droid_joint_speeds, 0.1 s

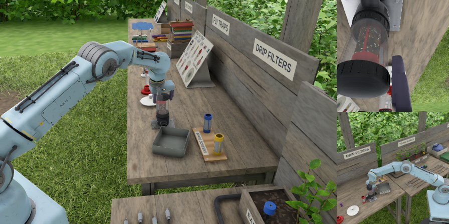R joints 6 59 12 55 -20 70 -78, 759 25 136, 11 17 -98, -86 52 -1, 69. Torso joints 576. Camera -60 -641 669, 71 51 -49, 59 -81 1

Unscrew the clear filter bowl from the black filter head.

[-0.35, -0.06, -0.53, 0.07, 0.31, -0.39, 1.90, 0.04, 0.001]
